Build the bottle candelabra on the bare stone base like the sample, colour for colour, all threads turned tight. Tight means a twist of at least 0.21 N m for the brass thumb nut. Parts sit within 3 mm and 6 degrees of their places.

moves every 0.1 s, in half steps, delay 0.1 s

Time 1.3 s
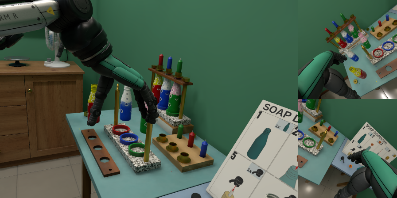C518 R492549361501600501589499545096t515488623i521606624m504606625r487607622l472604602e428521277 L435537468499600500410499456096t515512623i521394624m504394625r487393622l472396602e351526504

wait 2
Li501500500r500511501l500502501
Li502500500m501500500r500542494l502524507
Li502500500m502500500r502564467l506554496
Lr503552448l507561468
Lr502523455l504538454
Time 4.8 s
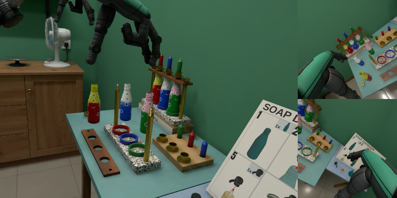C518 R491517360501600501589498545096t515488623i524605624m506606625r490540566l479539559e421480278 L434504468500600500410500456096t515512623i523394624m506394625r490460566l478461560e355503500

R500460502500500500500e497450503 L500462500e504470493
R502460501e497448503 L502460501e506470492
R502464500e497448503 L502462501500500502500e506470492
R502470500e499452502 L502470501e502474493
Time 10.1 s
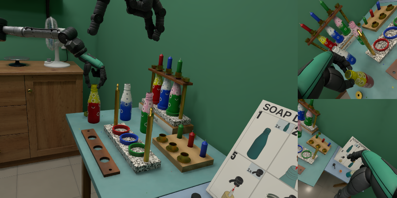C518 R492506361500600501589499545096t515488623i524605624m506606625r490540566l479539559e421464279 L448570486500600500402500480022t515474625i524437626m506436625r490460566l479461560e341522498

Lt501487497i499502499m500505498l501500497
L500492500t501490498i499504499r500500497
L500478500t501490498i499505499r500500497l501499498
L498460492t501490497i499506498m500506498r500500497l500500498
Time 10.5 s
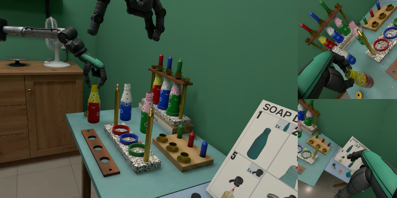C518 R492506361500600501589499545096t515488623i524605624m506606625r490540566l479539559e421464279 L448569486500600500402500480021t515471624i524435625m506436625r490460563l479461557e341522498

L495444479t501489497r500500497l500500498
L492436459t501488497i499506498r500500497l500500498
L488432435t501486496i499507498m500507497l500499498e509482504
L486434417500500500500t502485496r500499497l500499498e519484502
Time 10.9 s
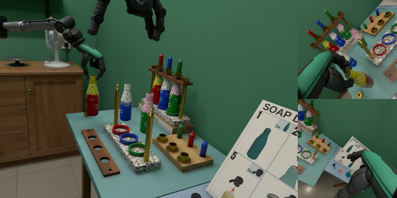C518 R492506361500600501589499545096t515488623i524605624m506606625r490540566l479539559e421464279 L447558480500600500402500480020t515471624i524436625m506436625r490460560l479460554e341520499

L486438409l500499498e529486499
L494438409l500499498
L502436415r500499499
L515434426500500500500
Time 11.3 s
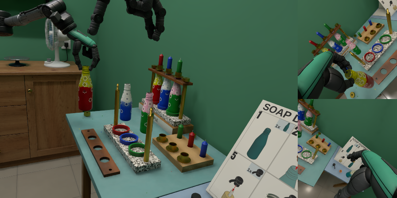C518 R492506361500600501589499545096t515488623i524605624m506606625r490540566l479539559e421464279 L445543460500600501402500479020t516471624i524436625m507437625r490459557l478458552e350516498

L528436439
L543438456t501486496r499499499
L555438472
L565442488
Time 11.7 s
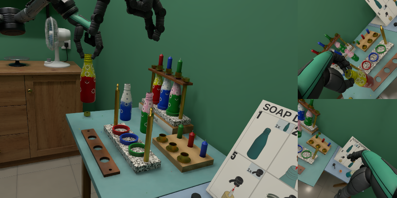C518 R492506361500600501589499545096t515488623i524605624m506606625r490540566l479539559e421464279 L453531450500600501402500480020t516471624i524436625m507437625r490458556l478458551e365512493

L576446500e566466467
L583456510e560468467
L587468518e555474464
L579488520e545484466
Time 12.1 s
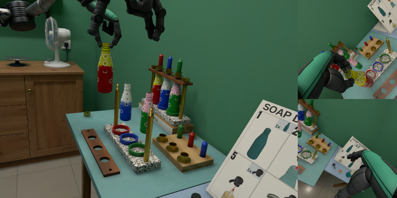C518 R492507361500600501589499545096t515488623i524605624m506606625r490540566l479539559e421465279 L468522451499600500402500480020t516471624i524436625m507437625r490458556l478458551e375507488

L568506518
L549530517
L530550511
L514574507
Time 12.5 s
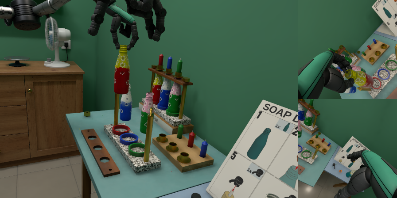C518 R492507361500600501589499545096t515488623i524605624m506606625r490540566l479539559e421465279 L481527454500600500402500480020t516471624i524436625m507437625r490458556l478458551e384507481

L507592504
L502602501
L500602500e483540506
L498588500
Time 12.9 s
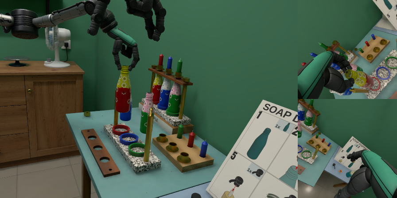C518 R492507361500600501589499545096t515488623i524605624m506606625r490540566l479539559e421465279 L482547454500600500402500480020t516471624i524436625m507437625r490458556l478458551e381516482

L498566500
L500540500
L500516500
hold
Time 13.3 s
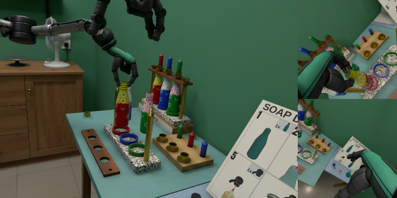C518 R492506361500600501589499545096t515488623i524605624m506606625r490540566l479539559e421465279 L482557454500600500402500479020t516471624i524436625m507437625r490458556l478458551e380520482

hold
hold
L500498500
L500502500
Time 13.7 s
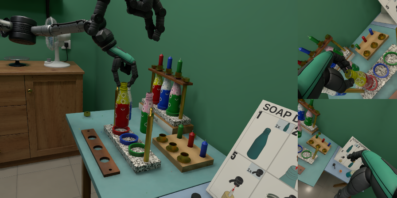C518 R492506361500600501589499545096t515488623i524605624m506606625r490540566l479539559e421465279 L482557454500600500402500479020t516471624i524436625m507437625r490458556l478458551e380520482

L500504500500500502500
L498506499
L498506499
L498508500
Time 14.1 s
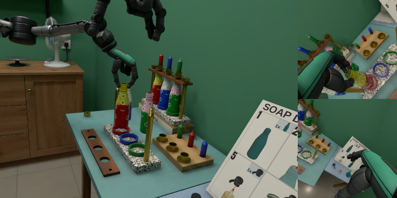C518 R492507361500600501589499545096t515488623i524605624m506606625r490540566l479539559e421465279 L482559454499600501402499479020t516471624i524436625m507437625r490458556l478458551e380521482

L500508500
L500510500
L500510498
L500510500
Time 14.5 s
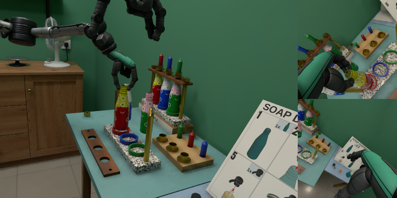C518 R492506361500600501589499545096t515488623i524605624m506606625r490540566l479539559e421465279 L482561454499600500402499479020t516471624i524436625m507437625r490458556l478458551e380522482

L500508500
L500508500
L498508500
L498510500
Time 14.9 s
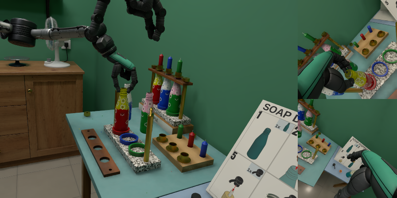C518 R492506361500600501589499545096t515488623i524605624m506606625r490540566l479539559e421465279 L482563454499600500402499479020t516471624i524436625m507437625r490458556l478458551e379523481

L498508500
Lt500485495m499506498r500499500
L500498500
hold
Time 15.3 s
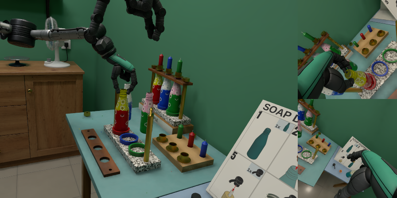C518 R491506361500600501589499545096t515488623i524605624m506606625r490540566l479539559e421465279 L482564454499600500402500479020t515470624i524436625m506437625r490457556l478458551e379523482

hold
hold
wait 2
L500498498t501492498i499505499m500504499
Lt500499500i500501500m500501500
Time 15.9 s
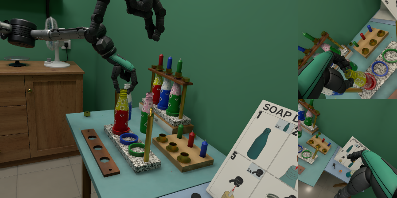C518 R492506361500600501589499545096t515488623i524605624m506606625r490540566l479539559e421465279 L482564454499600500402500479020t515471624i524435625m506436625r490457556l478458551e379523481

Lt500501500i500499500m500499500
L500496500t500501500i500498500m500498500
L500494500t500501500i500498500m500498500
L500492500t500502500i500497500m500497500
L498480500t500507500i500493500m500492500r500501502l500501501
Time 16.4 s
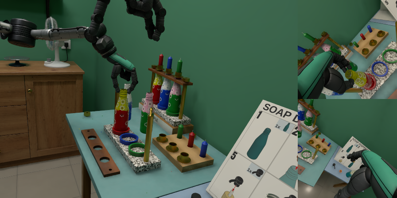C518 R492506361500600501589499545096t515488623i524605624m506606625r490540566l479539559e421465279 L482563454499600500402499479025t514473624i524433625m506434626r490457556l478458551e379523481

L498466500t501507500m500492500r500503504l501503503
L500456508i500495500r500502506l501502505
L500458518r500501503
L498466535t500501500m501499500r500500502l500500502
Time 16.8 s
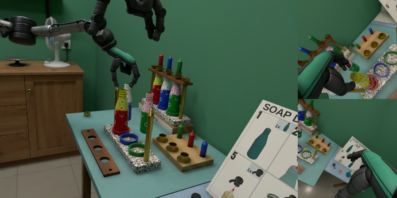C518 R492506361500600501589499545096t515488623i524605624m506606625r490540566l479539559e421465279 L482555456499600501402500479039t515480624i524426625m506426626r490460562l479461556e380520482

L499472554r500500502l500500502
L499478572l501501502
L500484584r500500502l501500502
L500490593r500500502l500500502
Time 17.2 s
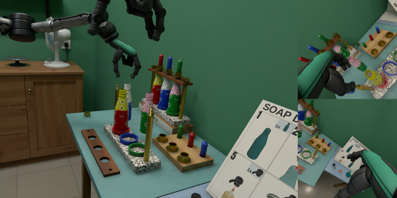C518 R492506361500600501589499545096t515488623i524605624m506606625r490540566l479539559e421465279 L482551470499600501402499480040t515480624i524426625m507425626r490460564l479461558e377518485

L500492599r500500502
L500498591r500500502l500500501e488488511
L499504581
L499512564
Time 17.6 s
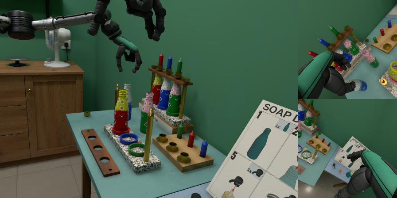C518 R492507361500600501589499545096t515488623i524605624m506606625r490540566l479539559e421465279 L482550489499600500402499480040t515480624i524426625m507425626r490460566l478461559e375516487

L499518554
L500526541
L499532531
L499536521
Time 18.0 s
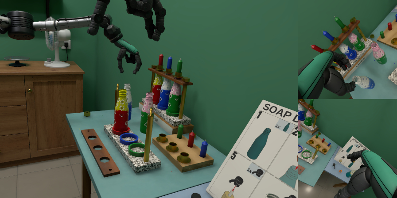C518 R492506361500600501589499545096t515488623i524605624m506606625r490540566l479539559e421465279 L482555497499600500402499480040t515480624i524426625m507425626r490460566l478461559e375516487

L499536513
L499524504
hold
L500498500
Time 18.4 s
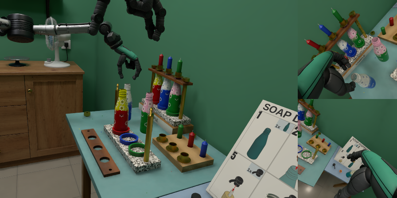C518 R492506361500600501589499545096t515488623i524605624m506606625r490540566l479539559e421465279 L482561500499600501402500479040t515480624i524426625m507425626r490460566l478461559e375519486

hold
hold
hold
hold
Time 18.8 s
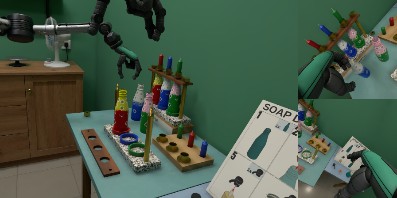C518 R492506361500600501589499545096t515488623i524605624m506606625r490540566l479539559e421465279 L482561500499600501402500479040t515480624i524426625m507425626r490460566l478461559e375519486

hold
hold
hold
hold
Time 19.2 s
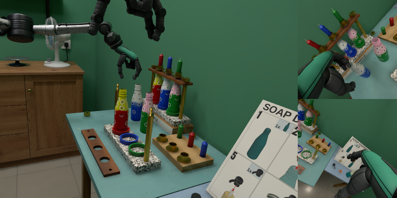C518 R492506361500600501589499545096t515488623i524605624m506606625r490540566l479539559e421465279 L482560500500600501402500479040t515480624i524426625m507425626r490460566l478461559e375519486

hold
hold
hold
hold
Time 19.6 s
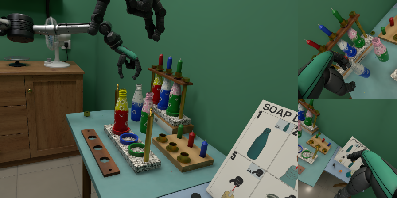C518 R492506361500600501589499545096t515488623i524605624m506606625r490540566l479539559e421465279 L482560500500600501402500479040t515480624i524426625m507425626r490460566l478461559e375519486

hold
hold
L511496501501494496500
L521490503502490491500
L532486504502484485500
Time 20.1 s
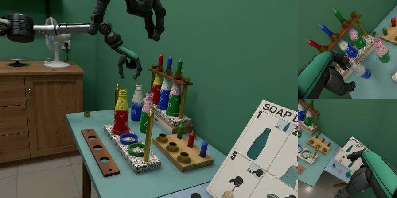C518 R492506361500600501589499545096t515488623i524605624m506606625r490540566l479539559e421465279 L484560500502600501403503476040t515480624i524426625m507425626r490460566l478461559e376519486

L537484507504478483500
L539490507506476482500
L536498505506478482500
L526512504507482486500
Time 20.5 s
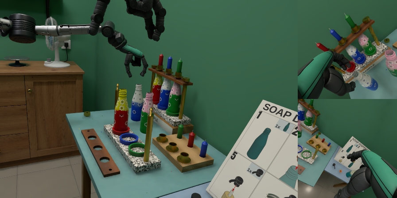C518 R492506361500600501589499545096t515488623i524605624m506606625r490540566l479539559e421465279 L493558501514599505409515461040t515480624i524426625m507425626r490460566l478461559e379519483

L515520501506486490500
L504514501503492495500
hold
L500500500
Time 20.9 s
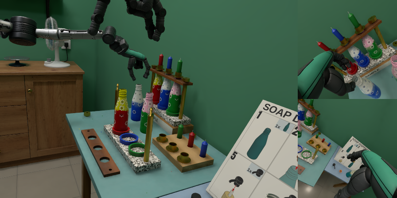C518 R492506361500600501589499545096t515488623i524605624m506606625r490540566l479539559e421465279 L495560502518598509413520456040t515480624i524426625m507425626r490460566l478461559e380521482

hold
L500502500
L498514500
L498528500e498506499
L498538500e498508499
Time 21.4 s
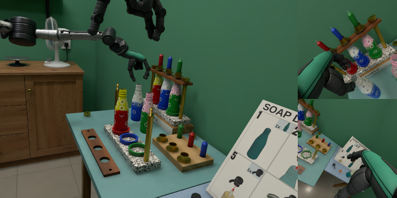C518 R492506361500600501589499545096t515488623i524605624m506606625r490540566l479539559e421465279 L495564502518598509413520456040t515480624i524426625m507425626r490460566l478461559e379522482

L498538500
L498534500
L500522500
hold
